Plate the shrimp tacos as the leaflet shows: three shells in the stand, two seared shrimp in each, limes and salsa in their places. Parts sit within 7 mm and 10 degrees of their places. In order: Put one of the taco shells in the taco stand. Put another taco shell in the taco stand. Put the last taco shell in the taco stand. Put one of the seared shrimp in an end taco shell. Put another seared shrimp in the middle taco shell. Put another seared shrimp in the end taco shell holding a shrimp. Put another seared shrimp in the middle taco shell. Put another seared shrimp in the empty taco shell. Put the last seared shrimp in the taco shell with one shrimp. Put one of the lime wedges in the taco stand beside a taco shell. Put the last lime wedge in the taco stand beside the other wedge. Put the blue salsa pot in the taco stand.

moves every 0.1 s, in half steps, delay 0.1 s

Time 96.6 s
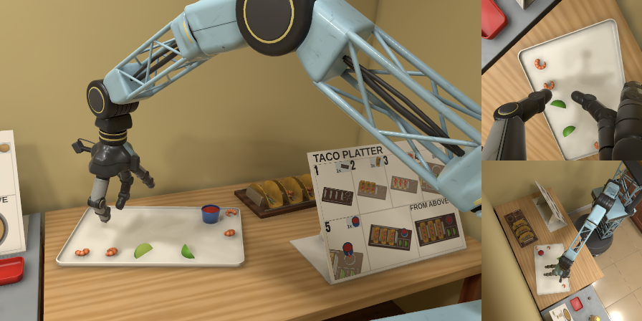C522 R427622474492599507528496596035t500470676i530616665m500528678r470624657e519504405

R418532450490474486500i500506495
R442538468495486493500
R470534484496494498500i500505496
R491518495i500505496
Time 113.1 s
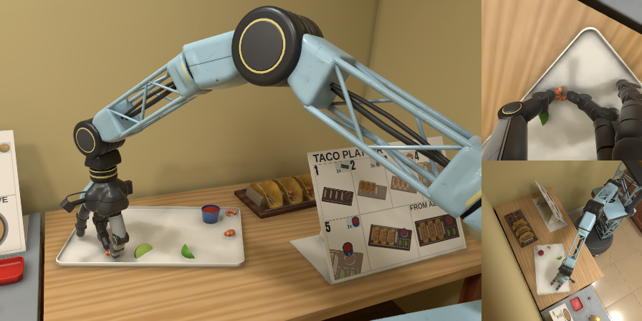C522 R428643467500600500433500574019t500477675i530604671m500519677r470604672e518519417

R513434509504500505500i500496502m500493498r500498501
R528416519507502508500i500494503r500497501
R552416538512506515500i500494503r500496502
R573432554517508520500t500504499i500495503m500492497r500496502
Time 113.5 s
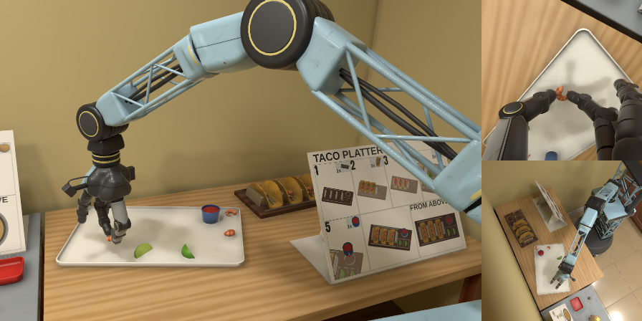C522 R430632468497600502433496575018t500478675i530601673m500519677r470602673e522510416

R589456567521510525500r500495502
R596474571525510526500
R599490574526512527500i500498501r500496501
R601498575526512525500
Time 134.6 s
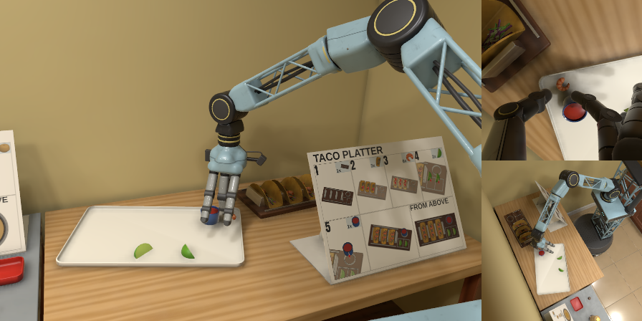C522 R497637514500600499478499402035t500470676i530624657m500528678r470622659e581514455

hold
R504510497501510498500t500502499m500498499r500502498
R505518494503520499500t500505498i500496503m500493498r500500499
R506528492503522499500t500502500i500501500m500499500r500503497e499502502
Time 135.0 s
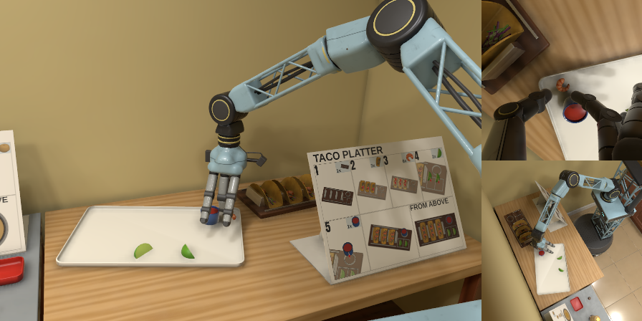C522 R497639514500600500472500404031t500471675i530624658m500526677r470621661e580514454

R507528495500518500500t500503499i500498502m500496499r500502498e500508504
R506528497500512500500t500499501i500503498m500503501r500503497e498510504
R503520499500506500500r500503497
R501510498i500501499r500503497
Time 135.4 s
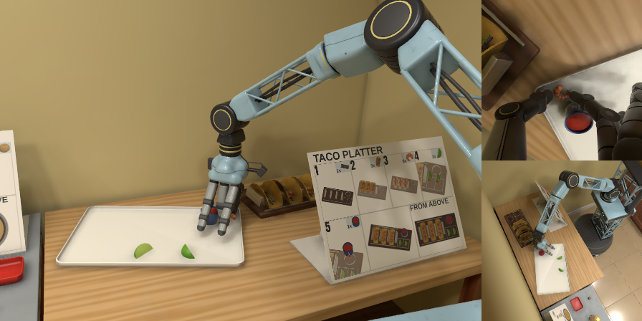C522 R498643513500600501463501407028t500473675i530624657m500524677r470618662e580515455

Rm500502501r500503497
Rt500500501m500500501r500507494
Rt500504501m500496501
Rm500493501
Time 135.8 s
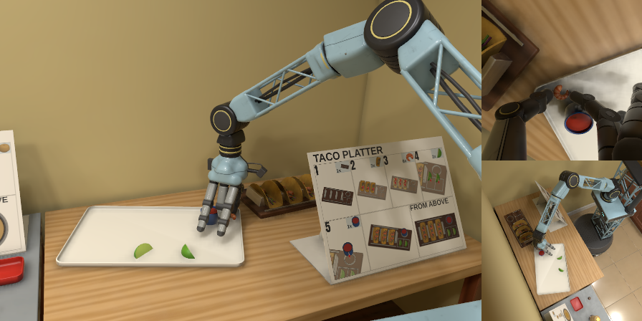C522 R498643513500600501463501407029t500473676i530624657m500525678r470619662e579515455

Rt500505500m500496500
Rt500506500m500495500
Rt500502499m500498499
Rt500504498i500498502m500494498r500499501
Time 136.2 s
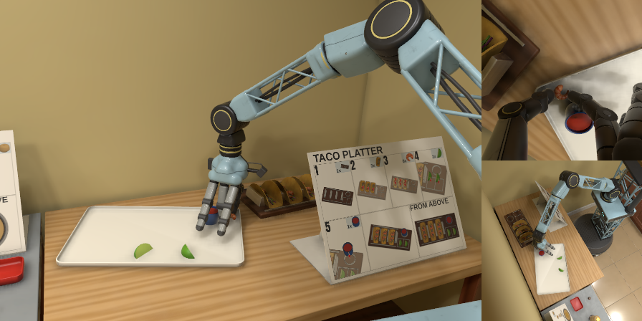C522 R499643513500600501463501407023t500475676i530624657m500521678r470624657e580515455

Rt500505498i500493506m500492497r500495504
Rr500492506
Ri500492506r500492506
Ri500492506r500492506
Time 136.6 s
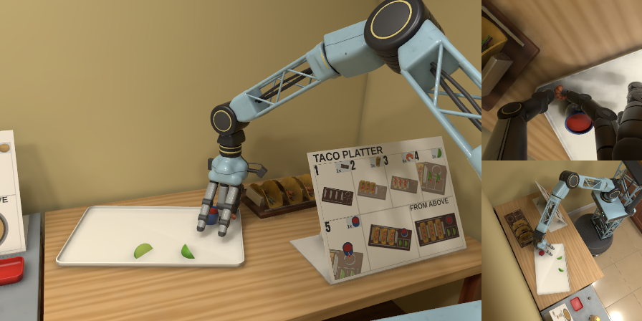C522 R499643513500600501463501407020t500475676i530618662m500518677r470618663e579515455

Ri500492506r500492505
Ri500492505r500492505
Rr500493505
Ri500496502r500494504
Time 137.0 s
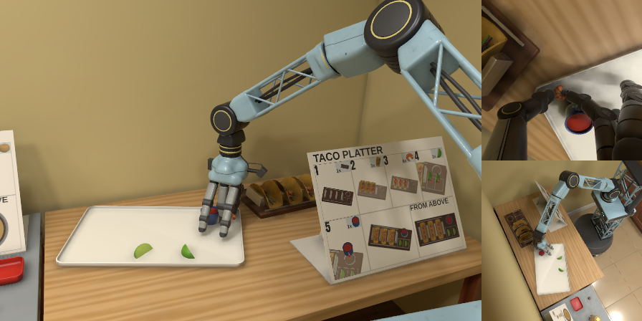C522 R499643513500600501463501407019t500475676i530609669m500518677r470609669e580515455

R499504497i500496502
R499502497
R501500498
R500490500
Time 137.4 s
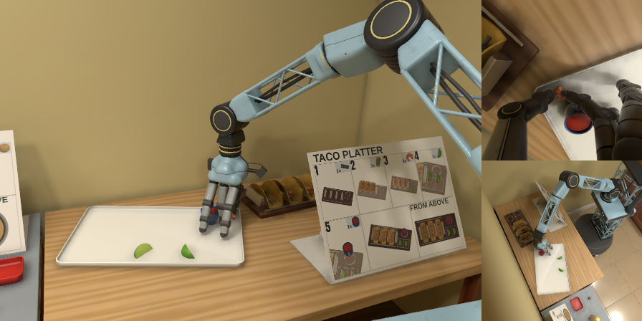C522 R498643513500600501463501407019t500476676i530604671m500518677r470604672e579515455

R502476501t500505499i500498501m500494499r500498501
R504456502509494505500i500495503m500493498r500496502
R511438506523480512500i500493504r500495503
R523428512535466516500t500505499i500494503m500492497r500494503
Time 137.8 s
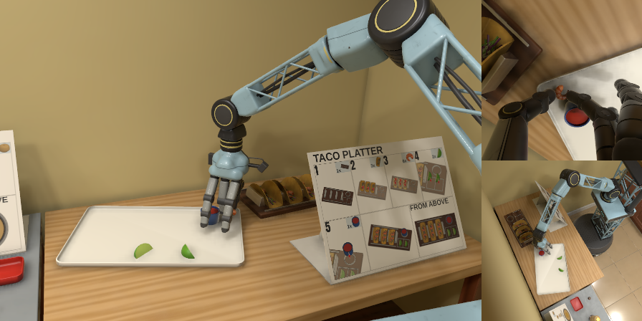C522 R499638513498600504465503406018t500477675i530601673m500518677r470601673e581512453

R538430522542456515500
R554446535538448509500i500497501m500491497
R569462549527444496500i500498501r500498501
R574480557508446484500
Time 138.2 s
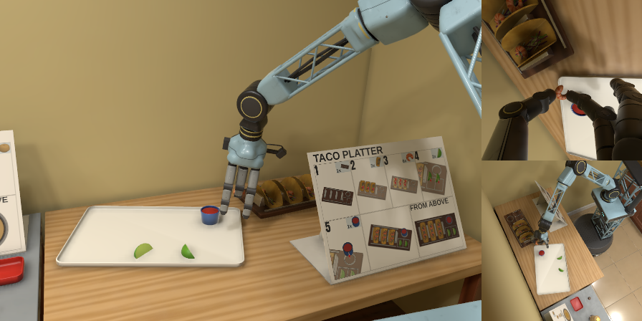C522 R507625519485595527495527404018t500477676i530596676m500518678r470597676e593495444

R565494557489452478500
R556500552474456475500
R553502550467460476500
R548504546464464479500
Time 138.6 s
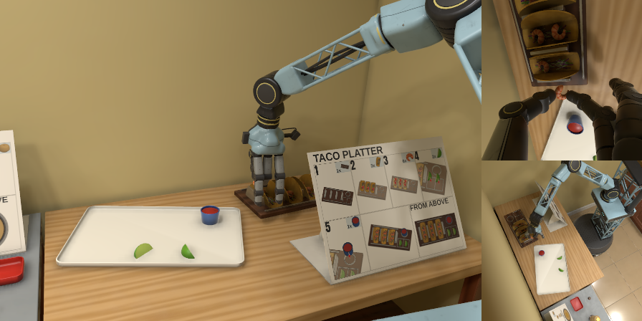C522 R520623530492598516531517407018t500477676i530595676m500518678r470595676e605502450

R539508534473476486500
R526512520486488493500
R513508509
R506502505499500497500
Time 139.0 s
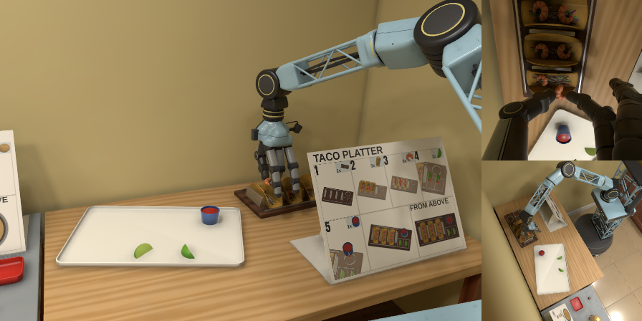C522 R528625536500600500546500411018t500477676i530595676m500518678r470595676e605517459

R503502504
hold
R501500498500500500500
hold
R500500500
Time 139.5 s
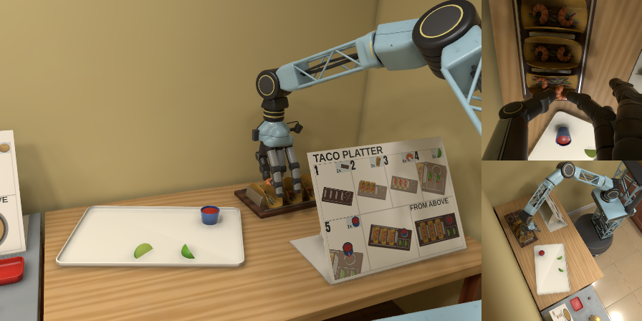C522 R528625536500600500546500411018t500477676i530595676m500518678r470595676e605517459

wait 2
R500512500500498500500
R498524499500496500500e504518509
R497542501500494500500
R497550501
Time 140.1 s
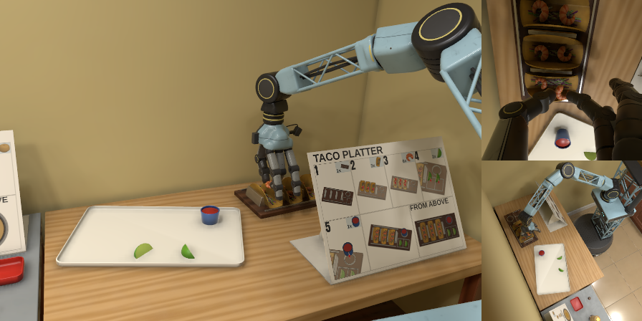C522 R528628536500600500548500412018t500477676i530595676m500518678r470595676e605519460

R500546500
R501534498
R500520500
R500514500t500503499m500493497r500499500
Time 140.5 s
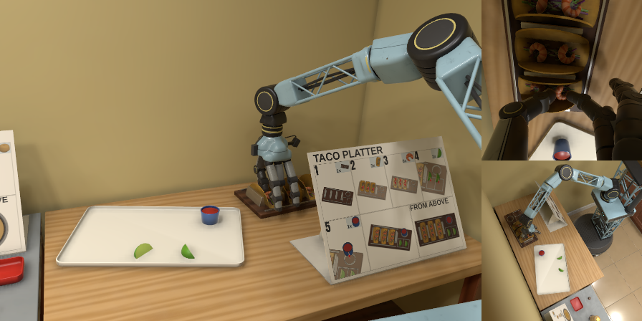C522 R528636536500600500549500413018t500477676i530595676m500518678r470595676e604523462

R500510500t500501500m500498499r500499500
Rt500499500m500501500r500501500
Rr500501500
Rt500499500m500501500
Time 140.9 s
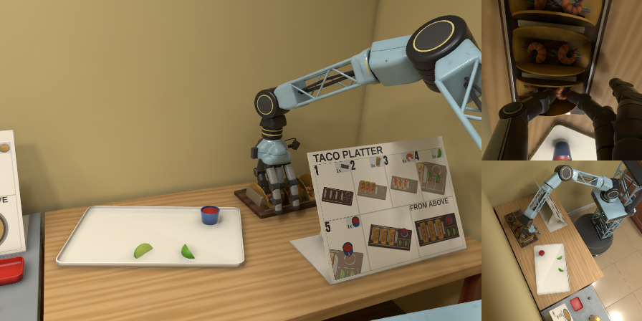C522 R528638536500600500549500413020t500476676i530595676m500519678r470596676e604524462

Rt500499500m500501500
Rt500498500m500502500
Rt500499500
Rm500501500
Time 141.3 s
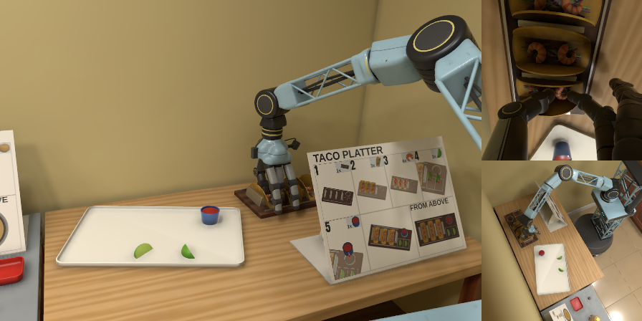C522 R528638536500600500549500413022t500475676i530595676m500521678r470596676e604524462

Ri500511494m500501500r500511494
Ri500516491m500501500r500516491
Ri500520488r500520487
R500490500i500518488m500501500r500516489
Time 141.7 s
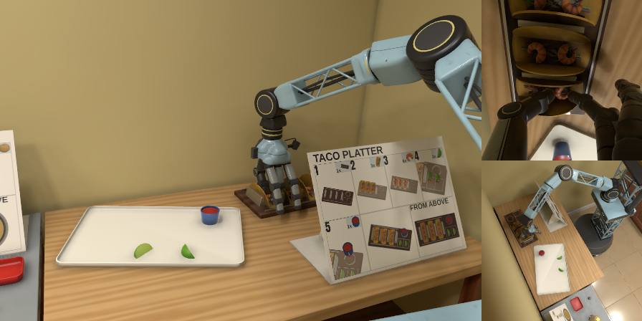C522 R528638536500600500549500413023t500475676i530606670m500522678r470607670e604524462

R500472500i500513490r500513490
R499450497t500499500i500509493m500502500r500509493
R496430495
R478428482505510503500i500503498
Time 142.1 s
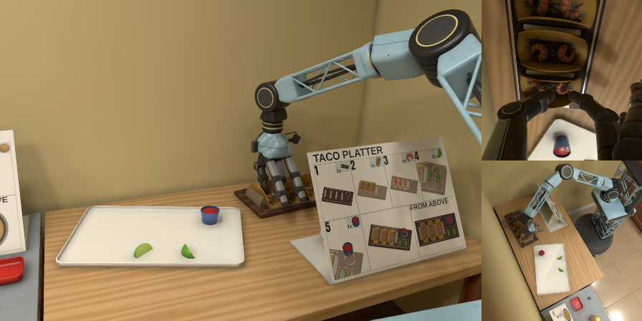C522 R527630536500600500549500413026t500474676i530624658m500523678r470623658e605519460

R452444459512524506500r500501499
R435466443519538512500
R433482442522548518500
R443492450522554523500e483426451
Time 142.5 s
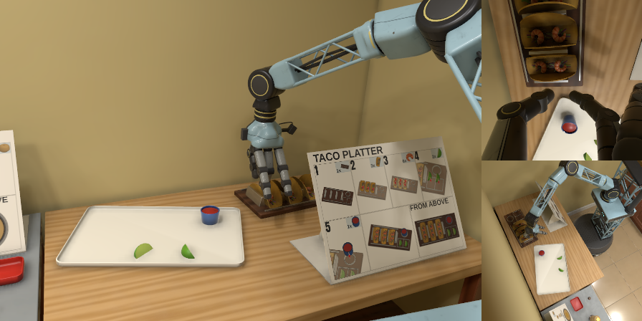C522 R518622528495599510531511406027t500474676i530625657m500524678r470624657e603509454

R450496453521552525500e478432452
R452498454517550527500
R451500456515548528500
R452500457510548528500
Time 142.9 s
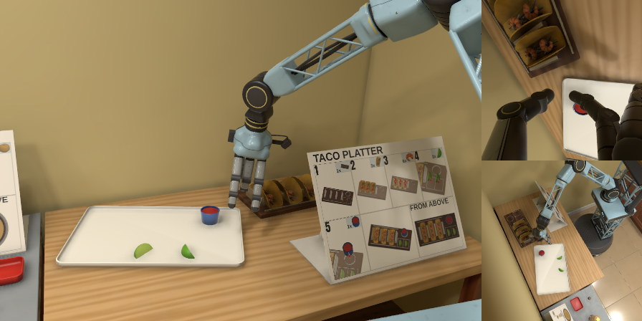C522 R507621519485595526492525404027t500474676i530625657m500524678r470624657e598495444

R452500459508546529500
R449500455504548531500
R439498448496556534500
R429498441486564536500
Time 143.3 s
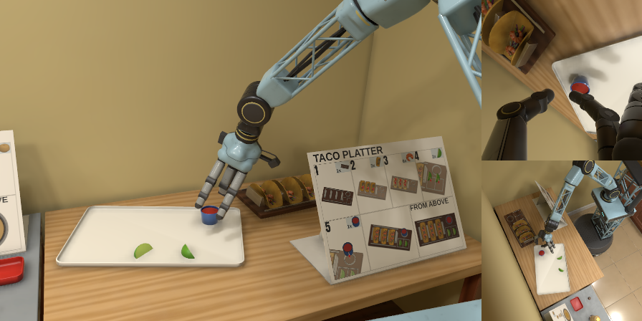C522 R495621509475590537450521416027t500474676i530625657m500524678r470624657e581483431

R424500438480568535500
R424500438476568533500
R424498438475566530500
R425498441471566525500
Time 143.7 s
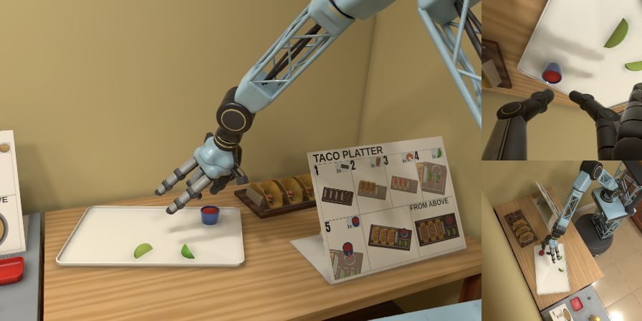C522 R481621498472589536418497443027t500474676i530625657m500524678r470624657e570481424

R424498442466568518500
R426500443460568511500
R425500445457566500500
R425504445456566493500
